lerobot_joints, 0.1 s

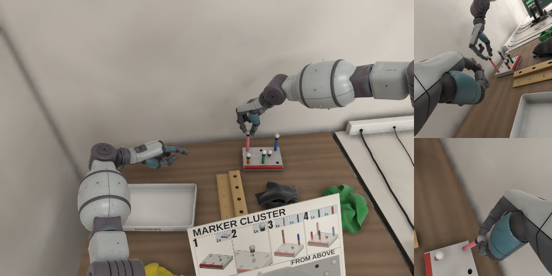R joints 101 26 -113 65 91 -32 11, 897 -95 140, -4 -3 -100, 85 53 -4, 3, tips 18 41 153, 25 74 155, 9 56 78. L joints 55 26 -16 55 96 -77 -83, 824 250 121, 16 -47 -87, -27 83 -49, 0, tips 44 -96 117, 40 -136 150, 8 -50 80. Torso joints 530. Base. Camera 28 240 931, 73 -14 -66, -24 -97 -6
{"right_j1.pos": 100.9, "right_j2.pos": 25.8, "right_j3.pos": -113.1, "right_j4.pos": 64.6, "right_j5.pos": 90.6, "right_j6.pos": -31.6, "right_j7.pos": 10.9, "right_grip.pos": 3, "right_thumb_x.pos": 18.3, "right_thumb_y.pos": 41.3, "right_thumb_z.pos": 152.9, "right_index_x.pos": 24.8, "right_index_y.pos": 74.1, "right_index_z.pos": 155.0, "right_middle_x.pos": 9.0, "right_middle_y.pos": 55.6, "right_middle_z.pos": 78.4, "left_j1.pos": 54.7, "left_j2.pos": 26.1, "left_j3.pos": -15.8, "left_j4.pos": 54.7, "left_j5.pos": 95.5, "left_j6.pos": -76.5, "left_j7.pos": -82.8, "left_grip.pos": 0, "left_thumb_x.pos": 44.1, "left_thumb_y.pos": -95.5, "left_thumb_z.pos": 117.1, "left_index_x.pos": 39.8, "left_index_y.pos": -136.4, "left_index_z.pos": 149.5, "left_middle_x.pos": 7.7, "left_middle_y.pos": -50.0, "left_middle_z.pos": 80.1, "t1.pos": 529.9, "forward.pos": 0.0, "left.pos": 0.0, "turn_left.pos": 0.0}

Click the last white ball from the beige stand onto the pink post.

{"right_j1.pos": 100.9, "right_j2.pos": 25.7, "right_j3.pos": -113.2, "right_j4.pos": 64.6, "right_j5.pos": 90.5, "right_j6.pos": -31.5, "right_j7.pos": 11.0, "right_grip.pos": 0, "right_thumb_x.pos": 20.9, "right_thumb_y.pos": 55.3, "right_thumb_z.pos": 148.9, "right_index_x.pos": 26.5, "right_index_y.pos": 60.9, "right_index_z.pos": 150.7, "right_middle_x.pos": 8.9, "right_middle_y.pos": 55.7, "right_middle_z.pos": 78.4, "left_j1.pos": 54.7, "left_j2.pos": 26.1, "left_j3.pos": -15.8, "left_j4.pos": 54.6, "left_j5.pos": 95.5, "left_j6.pos": -76.5, "left_j7.pos": -82.9, "left_grip.pos": 0, "left_thumb_x.pos": 44.0, "left_thumb_y.pos": -95.4, "left_thumb_z.pos": 117.1, "left_index_x.pos": 39.7, "left_index_y.pos": -136.2, "left_index_z.pos": 149.6, "left_middle_x.pos": 7.7, "left_middle_y.pos": -50.0, "left_middle_z.pos": 80.0, "t1.pos": 530.0, "forward.pos": 0.0, "left.pos": 0.0, "turn_left.pos": 0.0}
